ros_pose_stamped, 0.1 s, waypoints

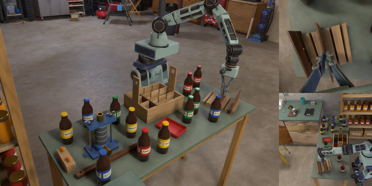R 583 17 86, 1 0 -100, -98 -19 -1, 5. Base. Camera 1082 -1294 779, -60 63 -49, 71 70 5
pose: {position: {x: 0.5826, y: 0.0172, z: 0.0864}, orientation: {x: -0.771, y: 0.636, z: -0.002, w: 0.003}}
gripper: {position: 0.0048}
base: {forward: 0.0000, left: 0.0000, turn_left: 0.000}

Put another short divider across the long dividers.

pose: {position: {x: 0.5827, y: 0.0172, z: 0.1054}, orientation: {x: -0.775, y: 0.632, z: 0.002, w: 0.005}}
gripper: {position: 0.0000}
base: {forward: -0.0006, left: 0.0000, turn_left: 0.000}
